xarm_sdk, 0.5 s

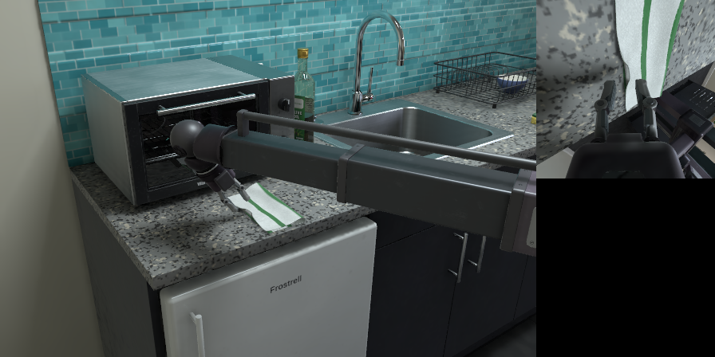R 354 -828 42, -53 3 -85, -85 5 53, 24. Camera 843 60 553, -49 -77 -41, -84 54 -1
arm.set_servo_cartesian([354.4, -828.0, 41.9, 148.2, -0.2, -93.1])
arm.set_gripper_position(292)

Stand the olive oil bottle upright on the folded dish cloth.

arm.set_servo_cartesian([357.1, -828.2, 46.8, 146.2, -0.2, -93.1])
